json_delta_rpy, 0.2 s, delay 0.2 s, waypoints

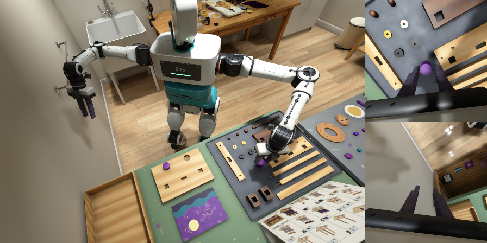R 396 -470 201, 34 0 -94, 0 100 0, 40. L 369 469 52, -1 0 -100, -35 94 0, 44. Base. Camera 794 247 906, -54 -23 -81, -28 96 -8

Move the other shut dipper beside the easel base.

{"right": {"position": {"x": -0.1, "y": -0.1, "z": 0.0}, "rotation": {"roll": 0.0, "pitch": -0.2, "yaw": -0.1}}, "left": {"position": {"x": -0.1, "y": 0.0, "z": -9.4}, "rotation": {"roll": 0.0, "pitch": -0.5, "yaw": 0.0}}, "base": {"forward": -0.7, "left": 0.1, "turn_left": 0.0}}
